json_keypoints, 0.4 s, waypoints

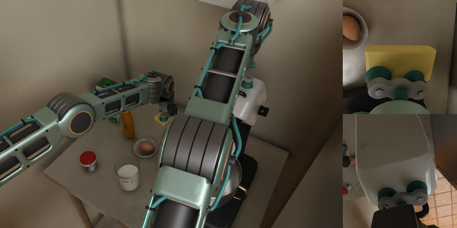R 721 -142 486, 14 -1 -99, 0 -100 1, 0. L 774 100 170, 21 -5 -98, 90 -38 21, 0. Camera 129 -287 967, 60 35 -72, 52 -86 1
{"right": {"points": [704.3, -141.3, 604.7, 720.9, -132.2, 485.8, 720.9, -152.2, 485.9]}, "left": {"points": [749.0, 105.2, 286.9, 783.4, 95.9, 171.9, 765.4, 103.5, 167.6]}}

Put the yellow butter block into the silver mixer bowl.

{"right": {"points": [714.0, -141.4, 610.0, 733.1, -131.3, 491.5, 733.1, -151.3, 491.5]}, "left": {"points": [747.3, 106.2, 287.9, 782.6, 96.3, 173.3, 764.7, 103.9, 168.8]}}
